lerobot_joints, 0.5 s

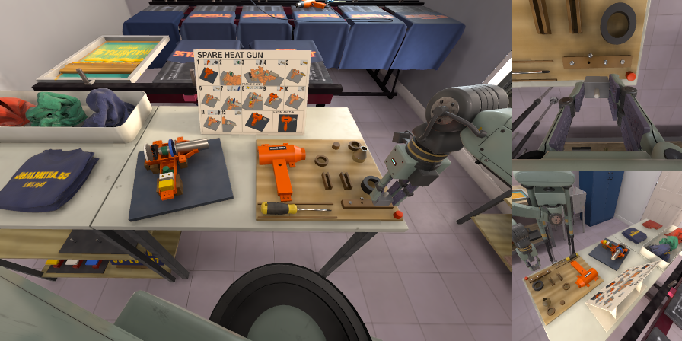R joints 88 109 -81 117 -69 89 12, 600 -186 111, 0 0 -100, 31 -95 0, 36. Torso joints 611. Base. Head 20 50. Camera 228 26 536, 60 22 -77, 34 -94 0
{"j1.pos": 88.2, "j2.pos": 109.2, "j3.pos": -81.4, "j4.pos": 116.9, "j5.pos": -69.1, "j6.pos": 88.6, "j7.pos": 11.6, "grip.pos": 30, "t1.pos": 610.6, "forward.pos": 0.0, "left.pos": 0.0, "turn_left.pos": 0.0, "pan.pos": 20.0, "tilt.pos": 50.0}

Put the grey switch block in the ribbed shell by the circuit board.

{"j1.pos": 76.3, "j2.pos": 108.3, "j3.pos": -74.5, "j4.pos": 125.3, "j5.pos": -66.2, "j6.pos": 91.4, "j7.pos": 29.8, "grip.pos": 27, "t1.pos": 611.9, "forward.pos": -0.1, "left.pos": -0.1, "turn_left.pos": 0.0, "pan.pos": 20.0, "tilt.pos": 50.0}
